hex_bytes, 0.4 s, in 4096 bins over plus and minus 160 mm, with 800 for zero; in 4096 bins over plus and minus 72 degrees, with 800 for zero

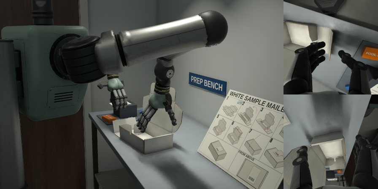R 66 375 1173, -8 97 22, -93 0 -36, 126, tips 0 -76 145, 23 74 147, 0 74 147, -23 74 147. L -121 385 1500, 18 95 -27, -51 32 80, 35, tips 0 30 145, 23 -23 147, 0 -23 147, -23 -22 146. Base. Camera 1391, 0 21 98, 100 0 0

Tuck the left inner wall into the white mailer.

68778B9078C486FC840008008008008008008008008008008008008007FE8778A086E8097FDC958007A57F680081B7EE8008167F2800814809800800800
